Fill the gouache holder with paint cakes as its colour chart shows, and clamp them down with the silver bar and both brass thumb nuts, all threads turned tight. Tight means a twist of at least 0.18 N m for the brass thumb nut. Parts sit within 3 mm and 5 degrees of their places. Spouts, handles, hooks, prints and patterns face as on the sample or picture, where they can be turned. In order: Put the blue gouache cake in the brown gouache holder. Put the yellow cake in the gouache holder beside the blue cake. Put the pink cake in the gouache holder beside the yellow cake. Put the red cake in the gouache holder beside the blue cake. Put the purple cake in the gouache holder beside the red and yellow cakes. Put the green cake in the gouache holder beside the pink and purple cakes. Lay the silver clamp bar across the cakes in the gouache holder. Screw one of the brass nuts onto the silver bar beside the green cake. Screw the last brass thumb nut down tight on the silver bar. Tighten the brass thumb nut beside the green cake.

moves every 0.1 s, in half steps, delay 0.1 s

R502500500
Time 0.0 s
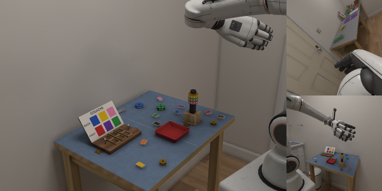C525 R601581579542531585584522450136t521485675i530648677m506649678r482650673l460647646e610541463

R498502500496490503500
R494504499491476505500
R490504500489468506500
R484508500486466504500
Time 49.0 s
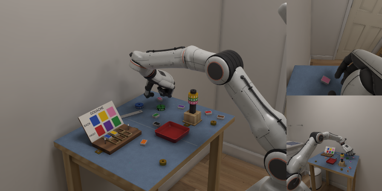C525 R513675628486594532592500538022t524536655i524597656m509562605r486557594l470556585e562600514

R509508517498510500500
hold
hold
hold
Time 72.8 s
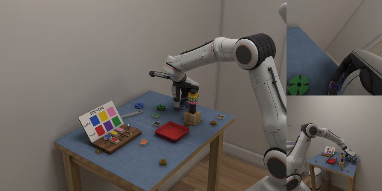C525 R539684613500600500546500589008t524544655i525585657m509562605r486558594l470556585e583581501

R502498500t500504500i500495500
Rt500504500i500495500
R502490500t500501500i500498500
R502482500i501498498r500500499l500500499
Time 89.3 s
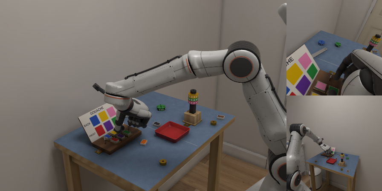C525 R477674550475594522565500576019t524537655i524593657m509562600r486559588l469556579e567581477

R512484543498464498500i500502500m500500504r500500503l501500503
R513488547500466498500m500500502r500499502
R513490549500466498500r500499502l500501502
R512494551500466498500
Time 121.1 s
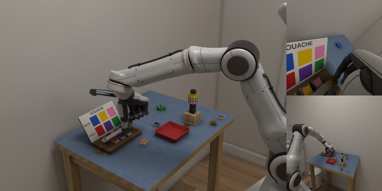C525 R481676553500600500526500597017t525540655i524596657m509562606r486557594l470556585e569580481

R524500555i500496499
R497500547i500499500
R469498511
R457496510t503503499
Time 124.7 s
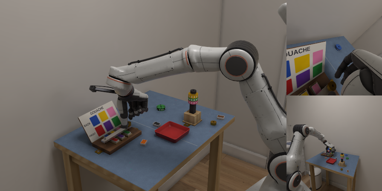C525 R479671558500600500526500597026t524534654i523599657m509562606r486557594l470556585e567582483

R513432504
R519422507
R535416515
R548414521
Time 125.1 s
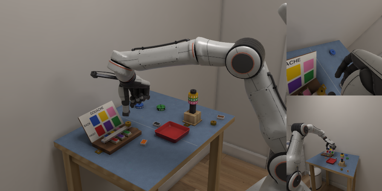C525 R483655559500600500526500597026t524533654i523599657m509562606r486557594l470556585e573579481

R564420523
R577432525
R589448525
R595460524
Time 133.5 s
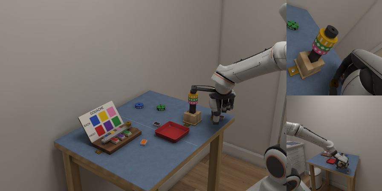C525 R572680571500600500517500599007t524545654i525586656m509562597r486557588l470557579e614571454

Rm500500496r500501496l500501497
R502496500m500500496r500501496l500501497
R500476498m500501496r500501496l500501497
R497452494
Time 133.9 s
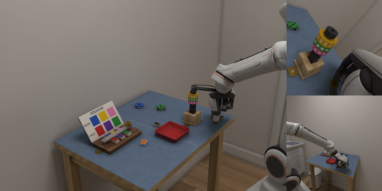C525 R572679571500600500517500599007t524545654i525586657m509562592r486558583l469558575e614571453

R490432487i501493497m500502498r500502498l500501498
R481422479
R466420465498500500500
R450426451m500500499r499502499
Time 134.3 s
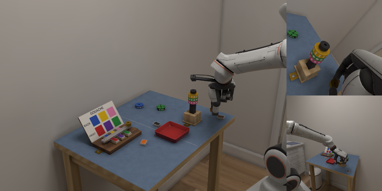C525 R568664567500600501517499599008t524545654i525586656m509564590r486559580l469559573e620573446

R437442443
R426460440
R418474440
R412486442498500500500
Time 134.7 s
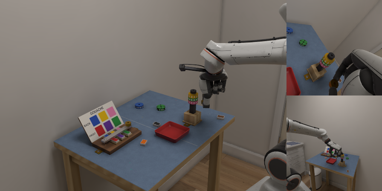C525 R556653556500600501517499599008t524545654i525586656m509564589r486561580l469559572e625574447

R409496445
R405502448
R402508452
R402512456
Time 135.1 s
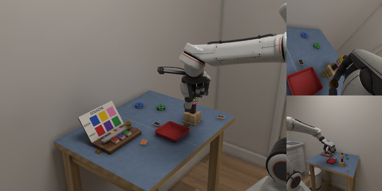C525 R533651543501600501517499598008t524545654i525586656m509564589r486561580l469559572e620571459

R401516460
R398520465
R396524469
R397524475
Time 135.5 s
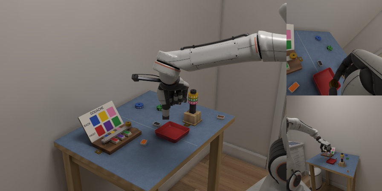C525 R511655535501600501517499598008t524545654i525586656m509564589r486561580l469559572e604570467

R398526479498500502500
R398528483
R397530489
R396530493
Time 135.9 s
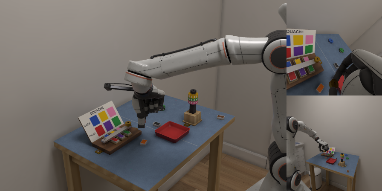C525 R489661530501600500518500598008t524545654i525586656m509564589r486561580l469559572e583574471

R400532497
R409530502
R422528506
R432528506
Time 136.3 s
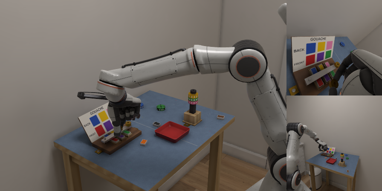C525 R468668530501600500518500598008t524545654i525586656m509564589r486561580l469559572e564582475

R449526508
R467522507
R484512504
hold
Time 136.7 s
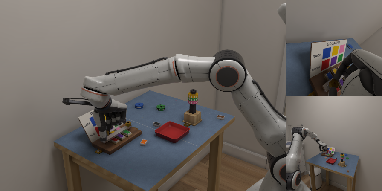C525 R458673531501600500518500598008t524545654i525586656m509564589r486561580l469559572e556588476

hold
hold
hold
hold
hold
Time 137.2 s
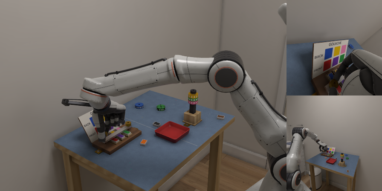C525 R458673532500600500517500598008t524545654i525586656m509564589r486561580l469559572e556587476

R504498499
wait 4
R502500498
R502504498
R504506497
R504506499
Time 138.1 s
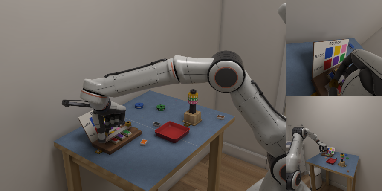C525 R458675531500600500517500598008t524545654i525586656m509564589r486561580l469559572e556587476

R502504500
R502504500
R502506500
hold
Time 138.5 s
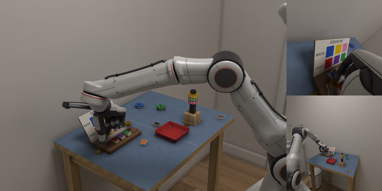C525 R458676531500600500517500598008t524545654i525585656m509564589r486561580l469559572e556587476

hold
R502498500500510500500t501505499i501495498
R498494500500518500500t500502499i500498499
R490494501500514500500t500499500i500501500
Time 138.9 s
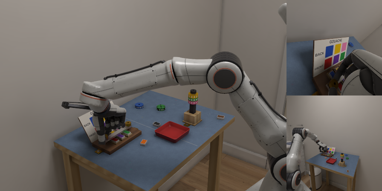C525 R457676531500600500524500597009t524545655i525586656m509564589r486561580l469559572e554589476

R480494501i500501500
R476496491t501498500i500501500
R481498483t501497500i500502500
R506498485t500496500i499505499m500499503r500499502l500499502
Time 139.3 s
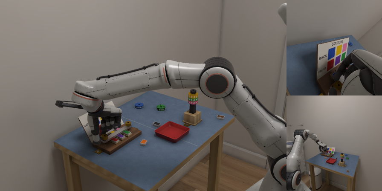C525 R453676530500600500526500596012t524543655i525589657m509564589r486561580l469559572e549593476

R531498491i499505499m500499508r500498506l500500504
R544498481t500499500m500497510r500498505l500498504
R543496477i500500499m500499510r500498509l501497507
R535498515m500500508l501498506
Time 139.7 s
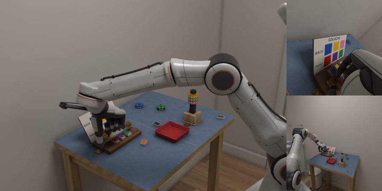C525 R459676527500600500526500597017t524540655i524597657m509561600r486558586l469557578e556587474

R524498555i500497499r500499507l501501504
R499500547i500498500m500501503r500500503l501500502
R469498511i500498501r500500502l501500502
R459498510
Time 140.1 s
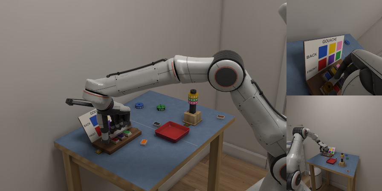C525 R459676533500600499526501597019t521537655i524594656m509562605r486557593l470556583e555589477

R463498522t504504499l500499502
R473498494t504506499
R485498456t502507498
R509496454l501500500
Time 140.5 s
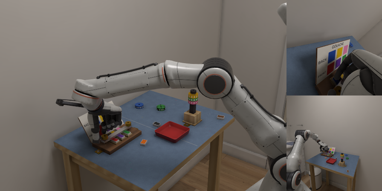C525 R453676531500600500526500596015t525541655i524593657m509562605r486557594l469555585e549593477

R532496481t499500500
R540498484
R539498478t499498501i500498499
R534498513i500497498
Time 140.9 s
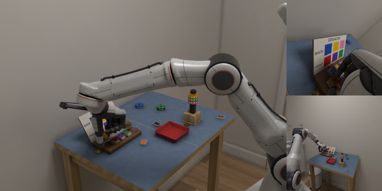C525 R458676528500600500526500597016t525541654i524596658m509562605r486557594l470555585e554589475

R524498555i501496498
R499500547
R472498512i500500501
R459498510
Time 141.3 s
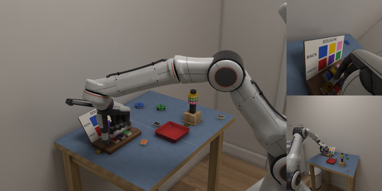C525 R459676533500600499526501597019t521537656i525593656m509562605r486557594l470555585e555589477

R463498522t505504499
R473498494t504507498
R485498456t502508498
R510498456t500503499
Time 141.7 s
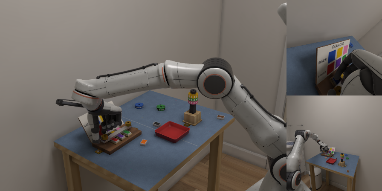C525 R453676531500600500526500596015t525542654i524593657m509562605r486557594l470555585e549593477

R531496479t499499500
R540498484i500499499
R539498478
R534498513i500496498
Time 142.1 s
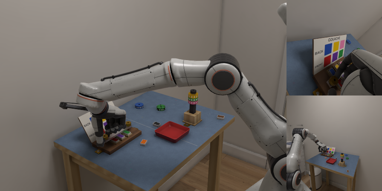C525 R459676527500600500526500597017t525541654i524596657m509562605r486557594l470555585e555588475

R524498555
R497500545i500499500
R470500513
R459498510
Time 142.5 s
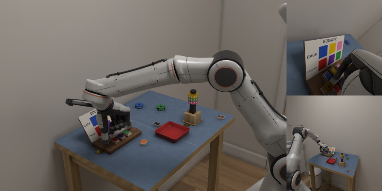C525 R460676534500600499526501597018t521538655i524593656m509562605r486557594l470555585e556587477

R465498521t505504500
R473498494t504506499
R485498456t502507498
R508498456t500503499
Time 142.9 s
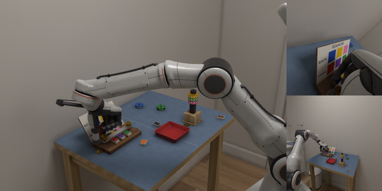C525 R453676531500600500526500597015t525541654i524593656m509562605r486557594l470555585e549593477

R531496479t499500500
R542498484t499499501
R541498478t499498500
R532498513
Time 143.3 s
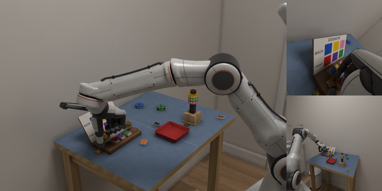C525 R459676528500600500526500597016t525541655i524596657m509562605r486557594l470555585e554589475

R524498555i500497499
R499500547
R469498511
R459498508t503502500
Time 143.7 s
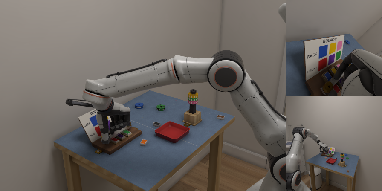C525 R459676533500600499526501597019t520537655i524593656m509562605r486557594l470555585e554589477

R463498524t505504500
R477498510t505506499
R493498483t503508499
R514498472t501505499
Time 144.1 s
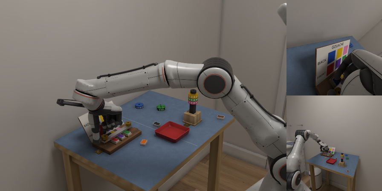C525 R454676534500600500526500596015t526541655i524593656m509562605r486557594l470555585e550593478

R529496477t499500500
R523498490t498498500
R510498497t498498500
hold
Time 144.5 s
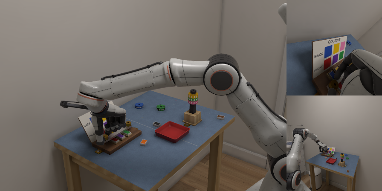C525 R457676531500600500526500597015t525541655i524593656m509562605r486557594l470555585e553590476

hold
R492494501
R482492501
R478494491
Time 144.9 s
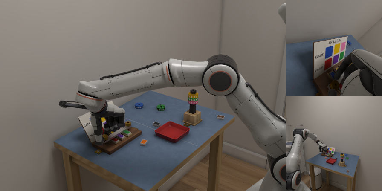C525 R455675531500600500526500596016t524540655i524593656m509562605r486557594l470555585e551591477

R483498484
R506498487
R531498491
R542498482i500499500
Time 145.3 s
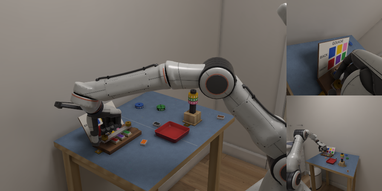C525 R455675529500600500526500597017t524540655i524595657m509562605r486557594l470555585e552590476

R541498476
R534498513
R524498555i501496499
R497500545i500499499
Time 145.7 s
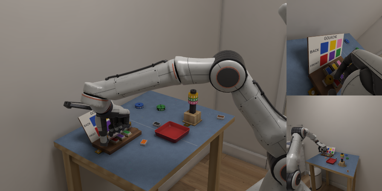C525 R462675532500600500526500597016t524540655i524593657m509562605r486557594l470555585e557587476

R471498510
R459498508
R463498520t506504499
R473500494t505506499
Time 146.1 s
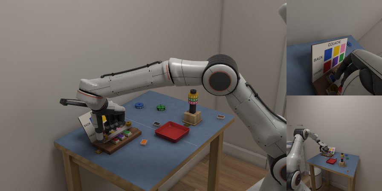C525 R455675535500600500526500597020t523536656i524593656m509562605r486557594l470555585e551592478

R486498458t503507498
R509498454t500503499
R531496479t499500500
R542498482t498498501i500499500
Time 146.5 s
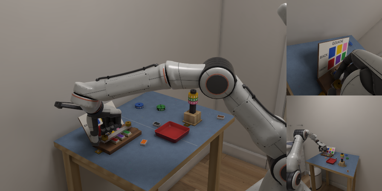C525 R455675529500600501526499597015t525542654i524595657m509562605r486557594l470555585e552590476

R541498478i500498500
R534498513i500496499
R524498555
R497500545i500499500
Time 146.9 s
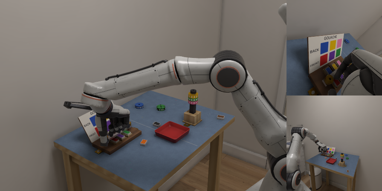C525 R462675532500600500526500597016t524540655i524593656m509562605r486557594l470555585e557587476

R469498511
R459498508t504502499
R463500520t506504499
R473500494
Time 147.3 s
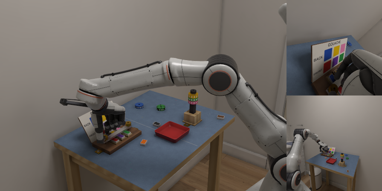C525 R455675535500600500526500597020t523536655i524593657m509562605r486557594l470555585e551592478

R486498458t503507499
R510496456t500502500
R531496479t499500500
R542500482t498499500
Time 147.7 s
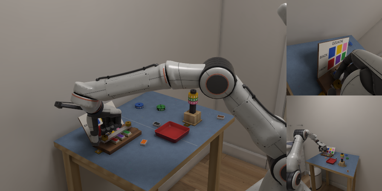C525 R455675529500600500526500597015t525542655i524595657m509562605r486557594l470555585e552590476

R539498478
R534498513
R524498555t500499500i501496498
R497500545i500499499
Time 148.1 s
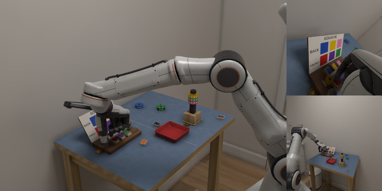C525 R462675532500600500526500597015t524541655i524593657m509562605r486557594l470555585e557587476

R469498511
R459498508
R463500520t506504499
R473500494
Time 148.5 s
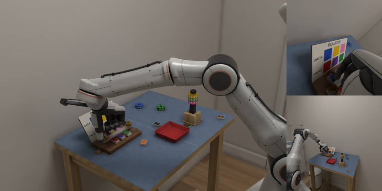C525 R455675535500600500526500597021t523535656i524593656m509562605r486557594l470555585e551592478

R484500458t504507499
R507496454t501503500
R531496479t499500500
R544498481t498499500i500499500
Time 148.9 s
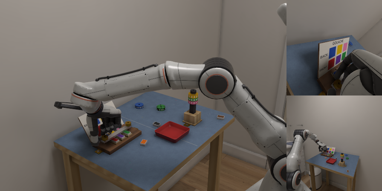C525 R455676529500600500526500597015t526542655i524595657m509562605r486557594l470555585e552590476

R541498478
R532498513i500497499
R524498555i501496499
R499500547i500499500
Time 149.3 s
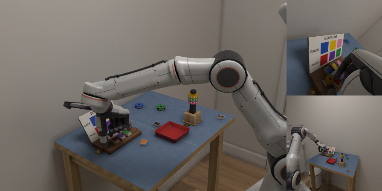C525 R462675532500600500526500597016t524540655i524593656m509562605r486557594l470555585e557587476

R469498511
R459498508
R461498524t507503500
R477500510t507505499
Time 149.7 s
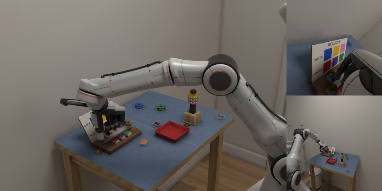C525 R455675535500600500526500597022t521534656i524593657m509562605r486557594l470555585e551592478

R490502485t506508499
R512500474t502505499
R529496477t499500500
R526496488t498499500
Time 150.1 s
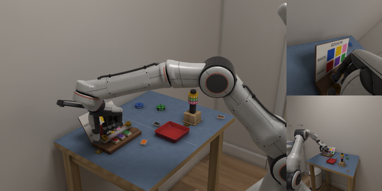C525 R456676532500600500526500596014t527542654i524593657m509562605r486557594l470555585e552590477

Rt498498500
hold
hold
R502498502500486500500
